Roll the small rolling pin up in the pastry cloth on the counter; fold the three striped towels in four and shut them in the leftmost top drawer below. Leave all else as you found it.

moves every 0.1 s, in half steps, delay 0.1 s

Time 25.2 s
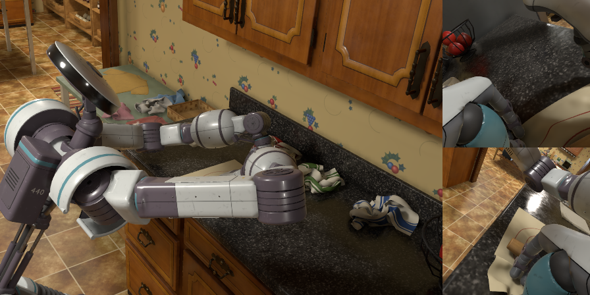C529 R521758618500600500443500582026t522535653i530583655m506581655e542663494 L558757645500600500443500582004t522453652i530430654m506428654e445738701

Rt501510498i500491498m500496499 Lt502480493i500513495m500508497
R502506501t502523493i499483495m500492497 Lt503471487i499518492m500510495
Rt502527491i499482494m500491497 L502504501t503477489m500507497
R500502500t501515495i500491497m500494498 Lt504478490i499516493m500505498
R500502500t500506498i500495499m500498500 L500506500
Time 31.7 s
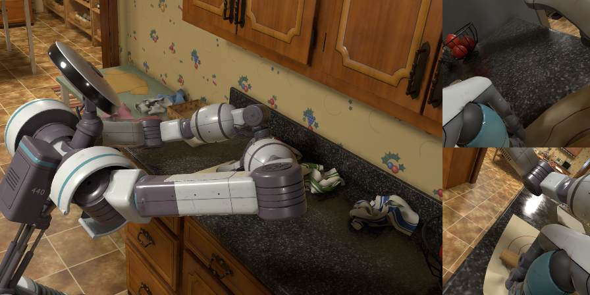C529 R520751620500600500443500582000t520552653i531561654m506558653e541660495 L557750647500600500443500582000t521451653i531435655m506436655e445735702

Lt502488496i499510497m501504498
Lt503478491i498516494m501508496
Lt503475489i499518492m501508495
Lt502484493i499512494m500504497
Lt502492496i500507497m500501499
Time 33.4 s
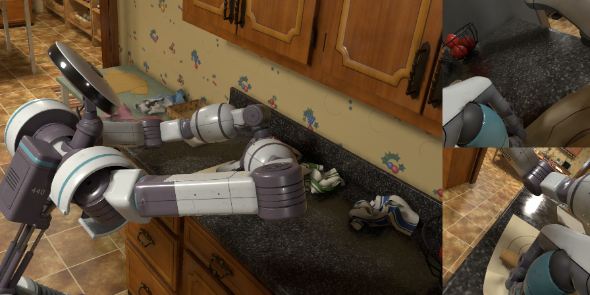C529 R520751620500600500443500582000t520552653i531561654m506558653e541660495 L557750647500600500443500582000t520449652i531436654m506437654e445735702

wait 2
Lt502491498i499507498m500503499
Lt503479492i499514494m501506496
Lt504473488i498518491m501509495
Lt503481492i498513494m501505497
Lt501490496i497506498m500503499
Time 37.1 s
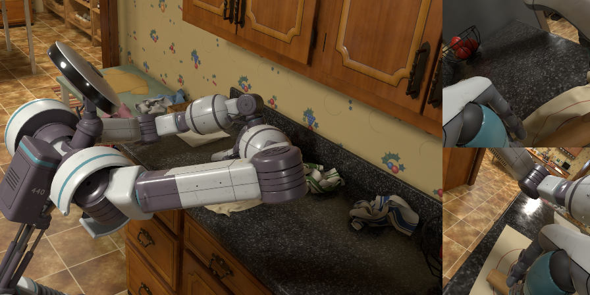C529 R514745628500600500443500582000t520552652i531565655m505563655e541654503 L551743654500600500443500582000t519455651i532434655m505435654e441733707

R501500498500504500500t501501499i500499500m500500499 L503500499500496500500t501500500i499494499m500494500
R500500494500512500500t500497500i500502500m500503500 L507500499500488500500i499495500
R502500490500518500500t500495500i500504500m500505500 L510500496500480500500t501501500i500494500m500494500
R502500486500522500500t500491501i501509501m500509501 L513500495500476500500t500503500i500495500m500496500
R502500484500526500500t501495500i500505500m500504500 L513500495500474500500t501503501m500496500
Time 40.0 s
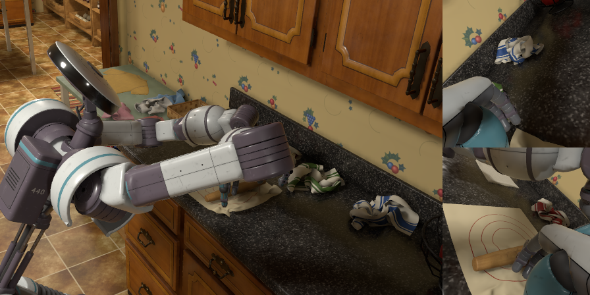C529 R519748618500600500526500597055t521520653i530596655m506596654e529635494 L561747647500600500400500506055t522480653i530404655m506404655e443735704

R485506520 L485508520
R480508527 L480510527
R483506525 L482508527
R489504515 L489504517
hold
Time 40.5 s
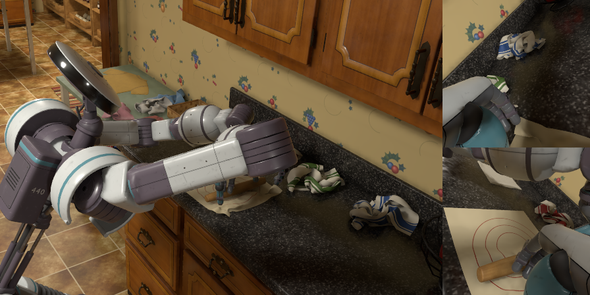C529 R516749622500600500526500597055t521520653i530596655m506596654e532636500 L557748652500600500400500506055t522480653i530404655m506404655e438736707

hold
hold
hold
L499502502
R500504500 L500504500
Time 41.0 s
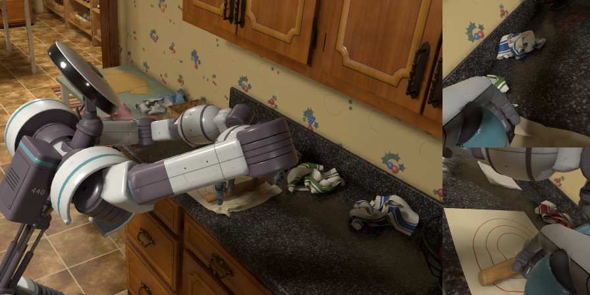C529 R516749623500600500526500597055t521520653i530596655m506596654e532636501 L557748652500600500400500506055t522480653i530404655m506404655e438737707

R500506500 L500506500
L501506498
R500502500i499500500
Lt499500500
R500502500 L499502502
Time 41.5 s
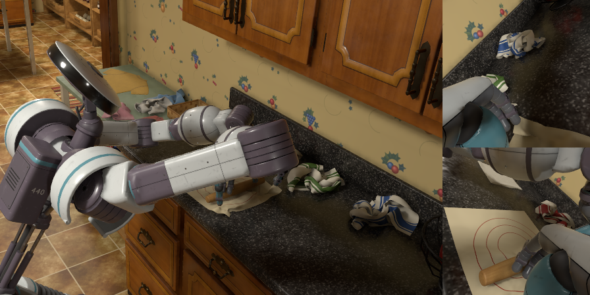C529 R516750623500600501526499597055t521520653i530595655m506596654e533637501 L557749652500600500400500506055t522479653i530404655m506404655e438737707

hold
R499502502 L498502504t499501500
R495500507 L494500508
R493500512i501501500 L491500511
R490500513 L490500513
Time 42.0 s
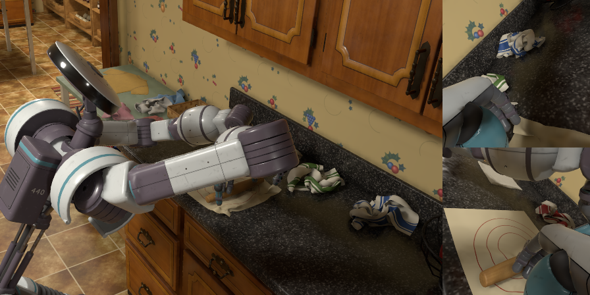C529 R515750623500600501526499597055t521520653i529595655m506596654e533637501 L556749653500600500400500506055t521480653i530404655m506404655e437737708

R491502511 L490502513t500501500
R492502510 L490502513
R494502510 L493502512
R493502512 L493502512
R493500512 L490502513
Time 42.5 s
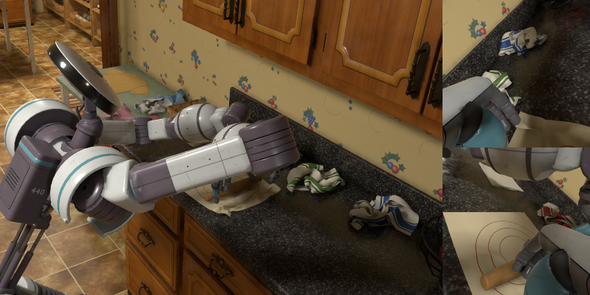C529 R513750626500600501526499597056t521520653i530596655m506596654e534636505 L554749656500600500400500506056t521480653i530404655m506404655e434737710

R493500512 L490500513t501500500
R491500511 L490500513
R491502511 L491500511
R491504511 L491504511t500499500
R491504511 L493504512
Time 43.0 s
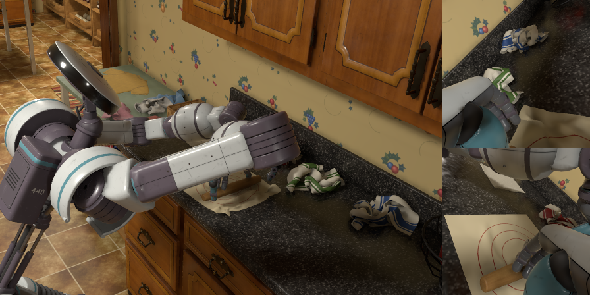C529 R511750629500600500526500597056t521520653i530596655m506596654e535636510 L551749660500600500400500506056t521480653i530404655m506404655e431738712

R491504511 L492504514
R491504511 L490504513
R494504510 L488504513
R492506510 L491504511
R492504508 L494504510
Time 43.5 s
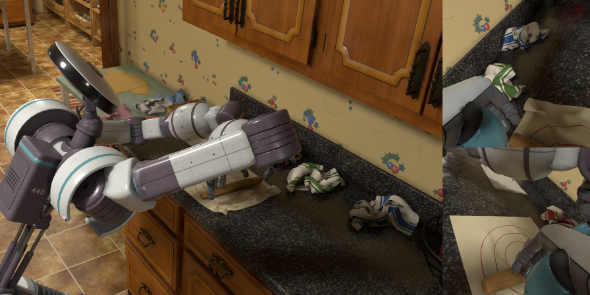C529 R509751632501600500526499597055t521520653i530596655m506595654e536636514 L549750663500600500400500506056t521480653i530404655m506404655e428739713

R496502505m500502501
L499504502
Rm500502501
Rm500502501
hold
hold
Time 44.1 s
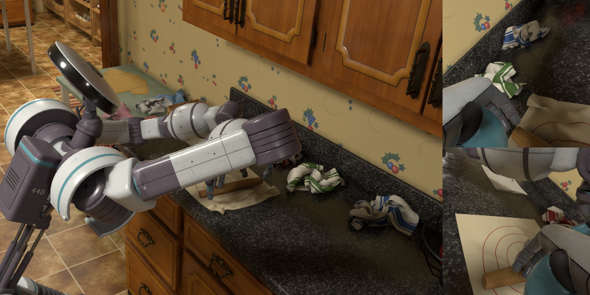C529 R508751633500600500526499597056t521520653i530596655m506595655e536637515 L548751664500600500400500506056t521480653i530404655m506404655e427739714

R501488498e501506487 L501482498
R503476493e500510470 L502466494
R508480486e500512463 L509470484501508498500
R512490477502498501500m500500499 L514488471501514498500i500501500
R517498470502494501500 L526496452501520498500t500499500m500501500
R519502465502494501500 L534500438500524496500
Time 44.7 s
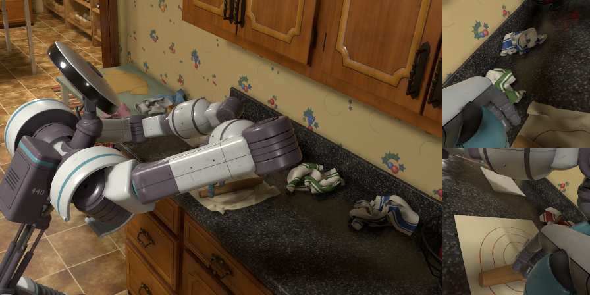C529 R509748630500600501525499597056t521520653i530596655m506597655e536639508 L549746661501600500401501511055t521480653i530404655m506404655e430737713

R518504466503494499500 L533500440500528496500t500496500i500503500m500502500
R513504473503494499500 L525504454499526497500t500499500i500501500m500501500
R508514486502496501500 L514514476499516497500
R503528497 L503530493
R502540501 L499544502
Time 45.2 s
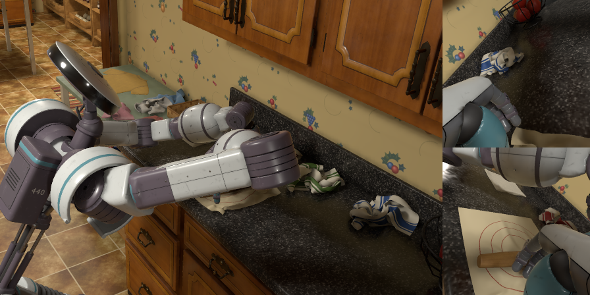C529 R513749623500600503520497598056t521520653i530596655m506597654e534642497 L557747648503600500405503531052t521478653i530406655m506406655e438738707

R501540503 L499546502
R500526500 L500532500
hold
hold
hold
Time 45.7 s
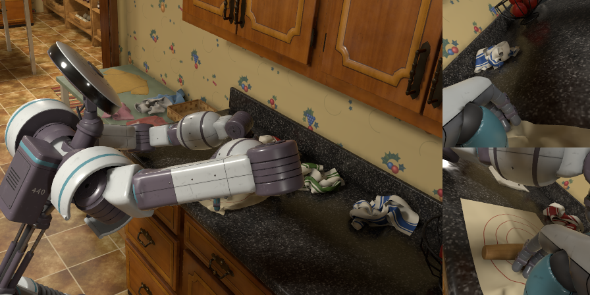C529 R513756624500600503520497598056t521520653i530596655m506597654e538648499 L557755649503600499405503531052t521478653i530406655m506406655e435742707

hold
hold
hold
L499500502
L499500502
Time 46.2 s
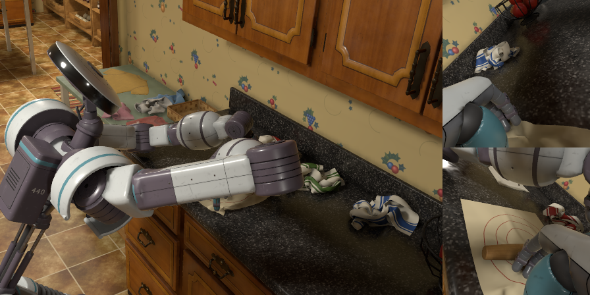C529 R513756624500600503520497598056t521520653i530596655m506597654e538648499 L557755649504600499405504531052t521478653i530406655m506406655e435742707

hold
hold
R500504500 L500504500
R500510500 L500512500
R500516500 L500518500
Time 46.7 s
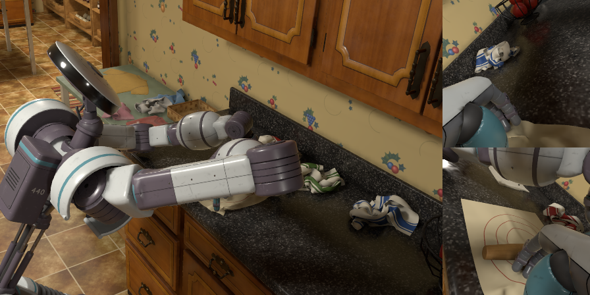C529 R513757623500600503520497598056t521520653i530596655m506597654e538648499 L556756649504600499405504531052t521478653i530406655m506406655e435742707

R500518500 L502518501
R502516501 L502518501
L502516501
L502512501
R502508501t501499501
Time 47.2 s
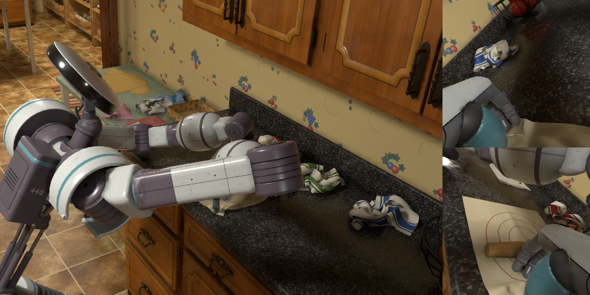C529 R512758623500600502520498598056t521520653i530596655m506597654e539649500 L556757649503600500405503531052t521478653i530406655m506406655e435743706

R503506499 L502510501
Rt501500501
Lt501501501
L502508501
Rt501499500
hold
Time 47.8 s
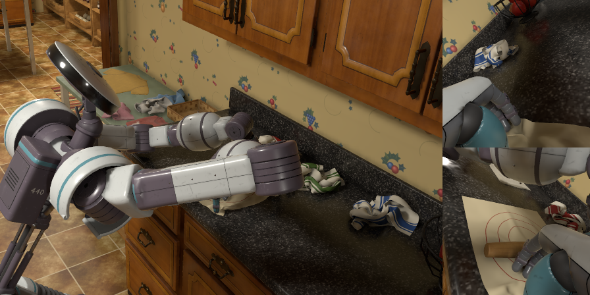C529 R513758623500600502520498598056t521520654i530596655m506597654e538649500 L556756649503600500405503531052t521478654i530406655m506406655e435743706

Rt500504500i500496500m500497500 Lt501496500i500504500m500504500
Rt500505500i500495500m500495500 Lt501494500i500506500m500505500
Ri500495500 Lm500505500
R502506501t500505500i500495500m500496500 Li500506500m500505500
Rt501505500i500495500m500496500 Lt501494500i500506500m500505500
Rt501506500i500495500m500496501 Li500506500m500505500
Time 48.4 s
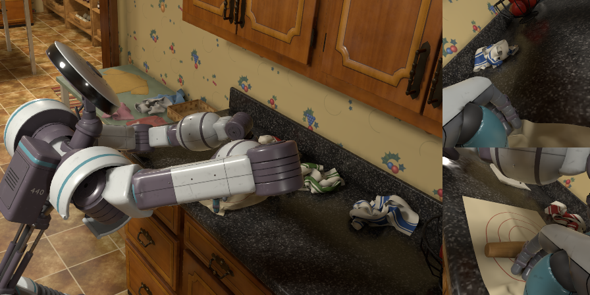C529 R512758623500600502520498598048t521522654i530589655m506591654e538649500 L556756649503600500405503531043t521476654i530414655m506413655e435743706

Ri500495500m500496501 Lt500493500i500506500m500505500
Rt501507499i500495500m500495500 Lt500492499i500506500m500505500
Ri500495500m500494500 Lt500492499i500506500m500505500
R504508502t500507500i500495500m500494500 L504508502t501491499i500506500m500505500
Rt500505500i500495500m500494500 L502508501i500506500m500505500
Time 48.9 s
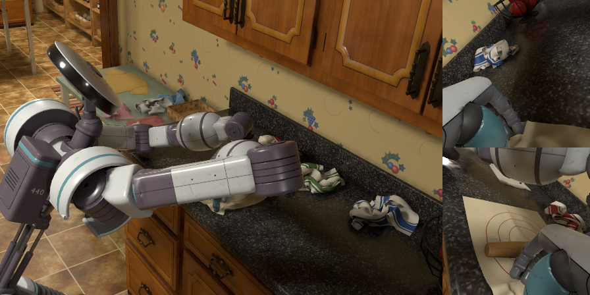C529 R512758623500600502520498598036t521526653i530582655m506583655e539649500 L556756649503600500405503531029t521471654i530423655m506420655e435743706

Rt500505500i500495500m500494500 Li500506500m500505500
Rt500507500i500495500m500494500 L502510501t500494500i500506500m500505500
R502506501t500507500i500494500m500494500 Lt500494500i500507500m500505500
Rt500508500i500494500m500494500 Lt500493500i500507500m500505500
Rt500508500i500494500m500494500 L504510502t500492499i500507499m500505500
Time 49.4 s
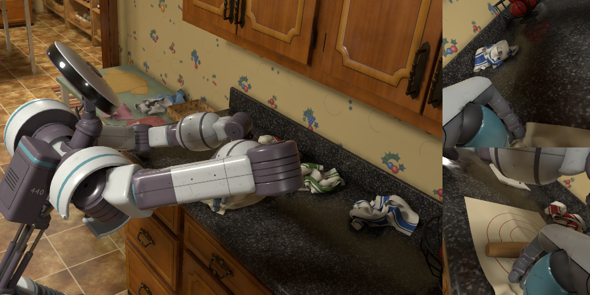C529 R512758623500600502520498598023t521531654i530573655m506574655e538649500 L556756649503600500405503531016t521466654i530432655m506428655e435743706

R504508502t500509499i500494499m500494499 Lt500491499i500506499m500506500
Rt500509499i500494499m500494499 Lt500491499m500506500
Rt500509499i500495500m500494500 Lm500506500
R504506502t500507499i500496500m500495500 Lt500493500m500505500
Rt500507500i500496500m500495500 Lt500493500
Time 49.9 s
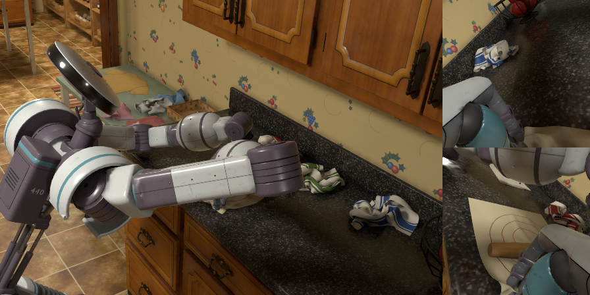C529 R512758623500600503520498598005t521539654i530565655m506565655e539649500 L556756649503600499405503531000t521458654i530439654m506437655e435743706

Rt500506500i500496500 Lt500492500
Rt500506500 Lt500490499
R502508501t500508499 Lt501489499
Rt500508499 L504510502t501491498m500501499
Rt501509499 Lt502482494i499511496m500505497
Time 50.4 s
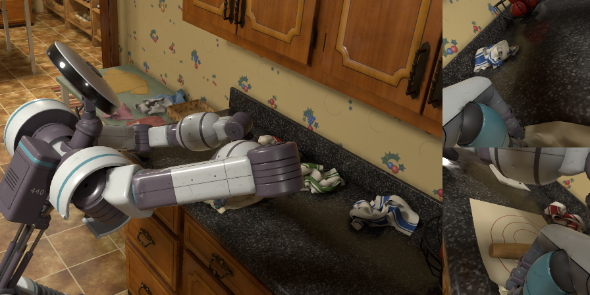C529 R512758623500600503520497598000t520545654i530561655m506561654e539649500 L556756649503600499405503531000t521454655i530436655m506439655e435743706

R504508502t501509497i499496498m500498499 Lt503470488i499519492m501508495
R504506502t503521493i499488495m501494497 Lt505461483i498525489m501511494
Rt504533486i498480491m501490495
Rt505537484i498478490m501491495 Li493521490
R504506500
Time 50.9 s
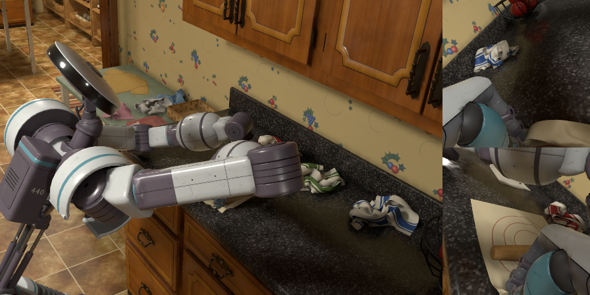C529 R512758623500600503520497598000t519548653i531559654m506557653e539649500 L556756649503600499405503531000t520452654i532439655m505440654e435743706

R502506501 Li497523489
hold
Li497523489
hold
hold
hold
hold
Ri498480490
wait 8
R502500501 L501502503
R501490503 L500494504
R500482506 L498486506
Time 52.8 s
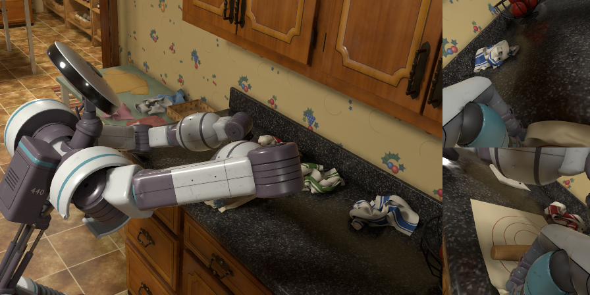C529 R512758623500600503520497598000t518550653i530559654m506558653e539649500 L556756649504600499405504531000t519452654i531438655m505440654e435743706

R495476507 L496478505
R493476506 L495476507
R492476508 L494476508
R493478512 L494478510
R492480514 L492480514
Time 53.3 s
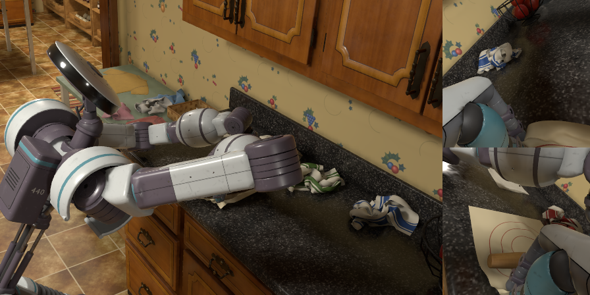C529 R512753625500600503520497598000t518550653i530560654m506558653e537645500 L555751650504600499405504531000t519452654i531438655m505440654e435741708

R489480517 L491482516
R486482518 L491484518
R486486518 L490486520
R488488519 L489488521
R488490519 L492490520
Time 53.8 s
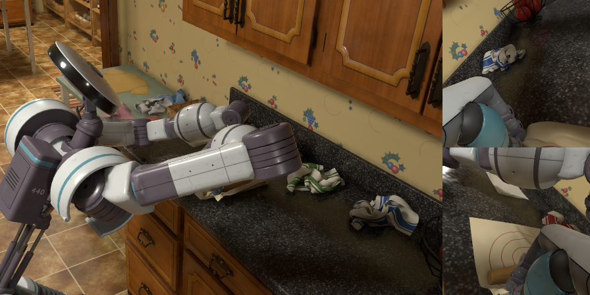C529 R509748629500600503520497598000t518550653i530560654m506558653e536640505 L553747654504600499405504531000t519452654i531438655m505440654e433739710

R489492517 L493492517
L496496509
R498498504
R500500500 L500500500
hold
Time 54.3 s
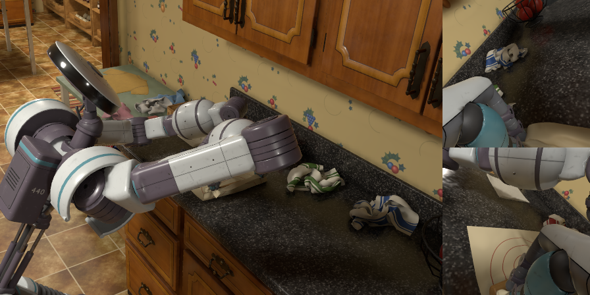C529 R507746633500600503520497598000t518550653i530560654m506558653e536638509 L551745658504600499405504531000t519452654i531438655m505440654e431738712

hold
hold
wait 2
R498500504 L498500504
R494500510 L496500509
R490500513 L492500514
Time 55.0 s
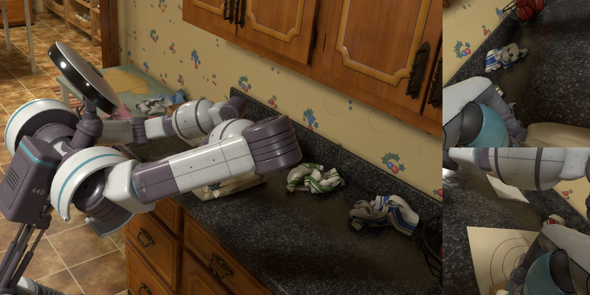C529 R507747633500600503520497598000t518550653i530560654m506558653e536638509 L551745658504600499405504531000t519452654i531438655m505440654e431738712

R489500515 L491502516
R489500517 L491502516
R489502517 L491502516
R489502517500498500500e509512519 L491502516500502500500
R488502519500496500500e513520516 L491504516500504500500
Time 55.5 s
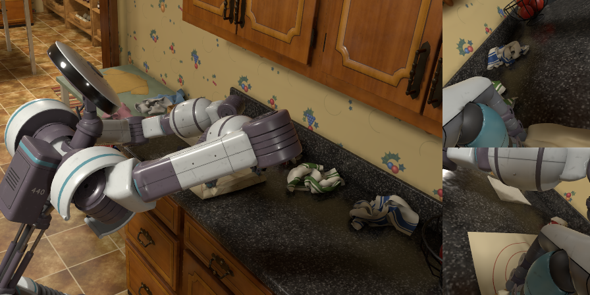C529 R504747637500600503520497598000t518550653i530560654m506558653e537637515 L549745662504600499405504531000t519452654i531438655m505440654e428738713

R488502519500492500500e514520514 L491504518500504500500
R489506517501490498500e514520514 L490506520500506500500
R489506517503490499500e512522513 L491506518500506500500
R487510516502490501500e512524513 L491508516500506500500
R489508515500490500500e513524512 L491506516500506500500
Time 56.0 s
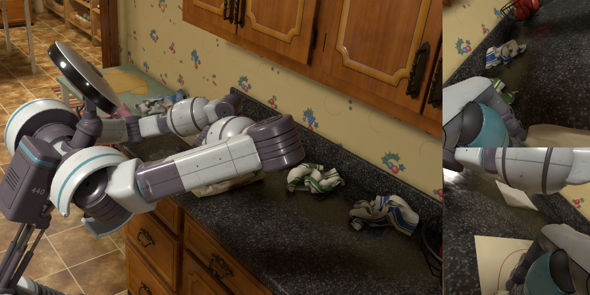C529 R501748642501600504513496599000t518550653i530560654m506558653e540642519 L547747667504600499407504535000t519452654i531438655m505440654e424739715

R490510513500490500500e513524512 L492506514499506502500
R493508512502492501500e509516510 L495506513499506502500
R494508510502494501500e504508510 L495506511
R496504505500496500500e501502507 L497504507500502500500
R497502501
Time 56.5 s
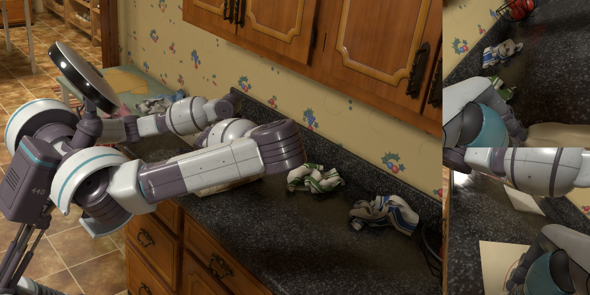C529 R498750645500600504506496600000t518550653i530560654m506558653e542646522 L545748670503600499408503539000t519452654i531438655m505440654e422739716

hold
hold
hold
hold
hold
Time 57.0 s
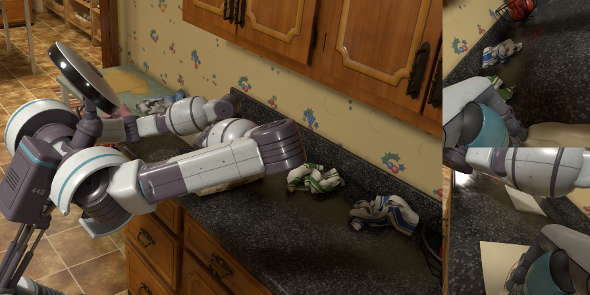C529 R498750645500600504505496600000t518550653i530560654m506558653e542647523 L545749670503600499408503540000t519452654i531438655m505440654e422740717

hold
hold
hold
R501502503t506528488i499483492m501493496
R500502504t505514495i500498499m500501499e506512502
Rt504504499i501506501m500505500e507518499
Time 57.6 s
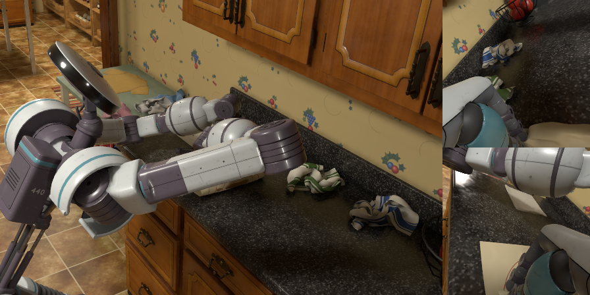C529 R498750645500600504505496600000t518550653i529560654m506559653e542647523 L545748670503600499408503540000t519452654i531438655m505440654e422740717

R501502503t504497501i501507501m499509501
R501500503t503498501i500505500m500505501
R500500504t502494501i500505499m500506501
R498500504t501497500i500502499m500502500
R498502504t500495500i500504500m500505500
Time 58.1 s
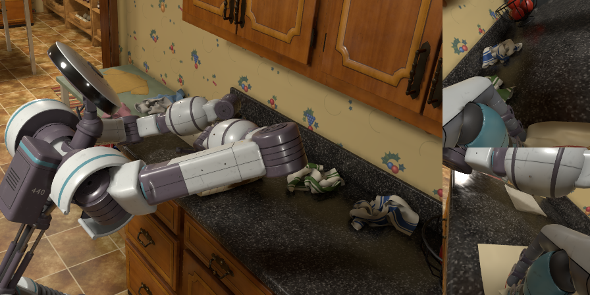C529 R499750646500600504505496600000t521549653i530567655m506567654e543649523 L545749670503600499408503540000t519452654i531438655m505440654e422740717

Rt499494500i500506500m500507500
Rt499491500i500509500m500510500
R502500501t500491500i500508500m500509500
Rt500494500m500505500
R500500500
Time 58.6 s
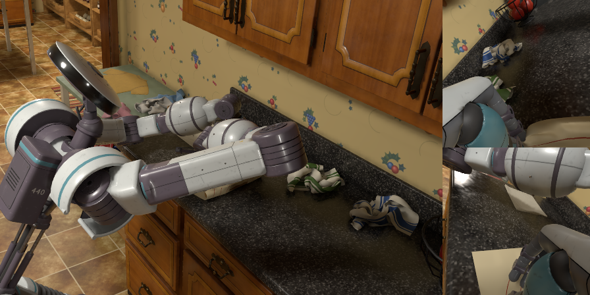C529 R498751647500600504505496600019t521538653i530578654m506578654e543649524 L545749670503600499408503540000t519452654i531438655m505440654e422740717

hold
R500490500500496500500t500497500i500503500m500503500e500502494
R500474500498490499500t500496500i500504500m500504500e500502485
R503462499498482499500t500497500m500503500e495492481
R505460498497478501500t500495500i500505500m500505500e487478484
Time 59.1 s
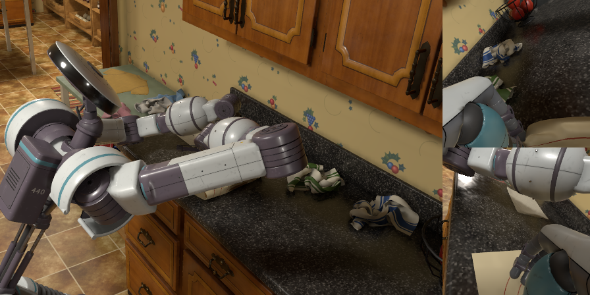C529 R498747647500600503501497600030t521533653i530583654m506583654e543649523 L545749670503600499408503540000t519452654i531438655m505440654e422739717

R510464497497474501500t500498500i500503500m500502500e486474486
R515474495496470500500t500495500i500505500m500505500e493490484
R524478495498468499500t500498500i500502500m500502500 L500500500
R532484490498468499500t500495500i500504500m500505500
R541488484498470499500t500498500i500502500m500502500
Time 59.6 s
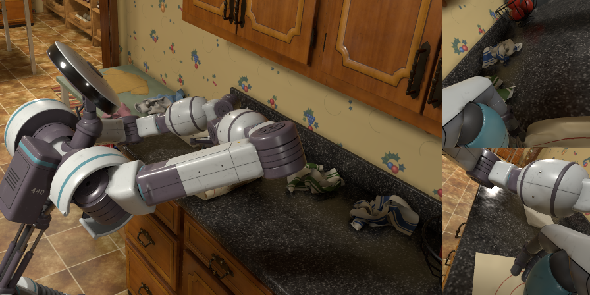C529 R501740646500600501478499598039t521528653i530588654m506588654e541646518 L545749670503600499408503540000t519452654i531438655m505440654e422740717

R546490482499470502500t500495500i500505500m500505500
R544494482499472502500t501498500i500502500m500502500
R542496483497476501500t501495500i500505500m500504500
R531498489498484499500t500493500i500507500m500506500
R517500496t500490500i500509500m500510500
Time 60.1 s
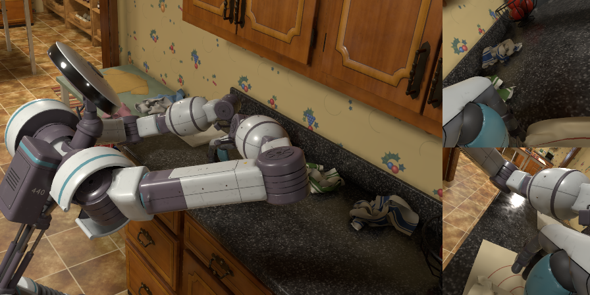C529 R513737641500600501453499588051t522523653i530594654m506594654e545659510 L545749670503600499408503540000t519452654i531438655m505440654e422740717

R504500500t500489500i500510500m500511500
Rt500489500i500510500m500510500
hold
Rt500496500
hold
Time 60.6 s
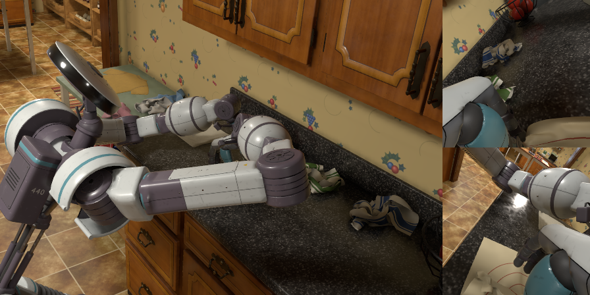C529 R514737641500600501452500588079t521508653i530608654m506608654e545660510 L545749670503600499408503540000t519452654i531438655m505440654e422740717

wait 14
L499496502t506465485i498522490m502510495
L498494504t504480491i498509495m502500497
Lt503503498i499489501m501487501
Lt502516499i500486499m501481501
Lt503519500i500480501m501484500
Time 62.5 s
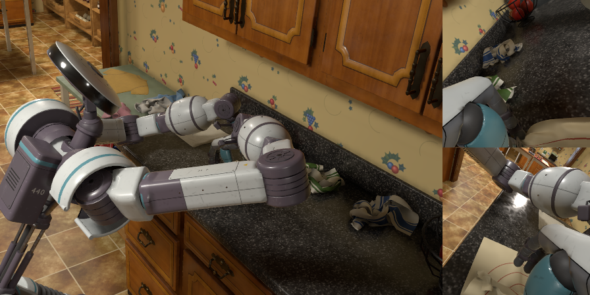C529 R514737641500600501452500588080t521507653i530608654m506608654e545660510 L545748671503600499408503540000t519451653i529435655m506435654e421739717

Li501484500m500487500
Lt500505500i500492500
hold
L498500499m500499500
hold
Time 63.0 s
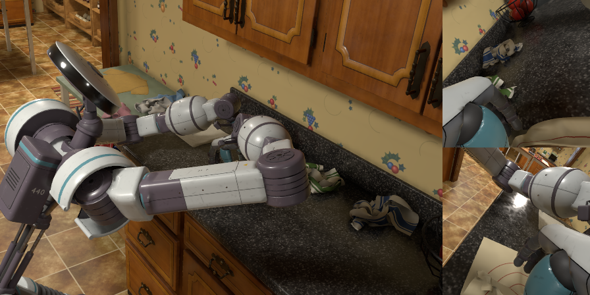C529 R514737641500600501452500588080t521507653i530608654m506608654e545660510 L545748671503600499408503540033t521469653i530416655m506416655e421739717

hold
hold
L501500498
L501496498t500502500i500498500m500498500
L500484500
L500470500m500498500
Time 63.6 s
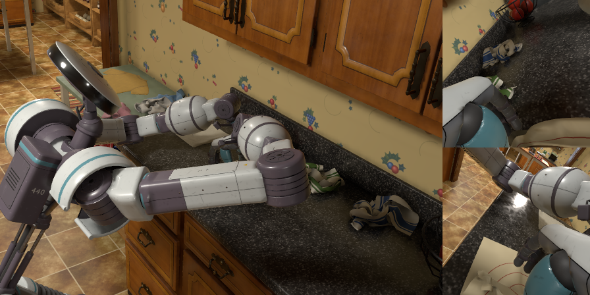C529 R514738641500600500452500588080t521507653i530608654m506608654e545660510 L544747670503600499408503540035t521469653i530415655m506415654e422739717

L500462500t500503500i500497500m500497500
L500462500i500498500m500498500e508476506
L500462500t500504500i500496500m500496500e507476505
L500464500e507478505
L500478500
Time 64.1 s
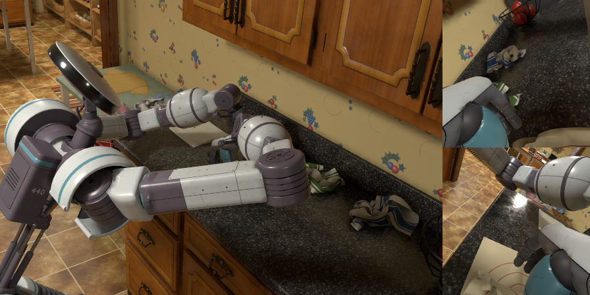C529 R514737641500600501452500588080t521507653i530608654m506608654e545660510 L544738670503600499408503540043t521473653i530411655m506410654e424734718

hold
hold
hold
L491496511
L479492524
L470490535
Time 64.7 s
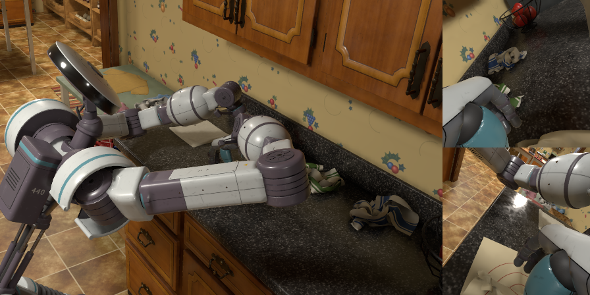C529 R514737641500600501452500588080t521507653i530608654m506608654e545660510 L544736671503600499408503540045t521474653i530409655m506409654e424733718

L469490539
L467490543
R502500501500498500500 L465490544
R509502504505494504500 L462490545
R522504509510490508500 L461492549499502502500
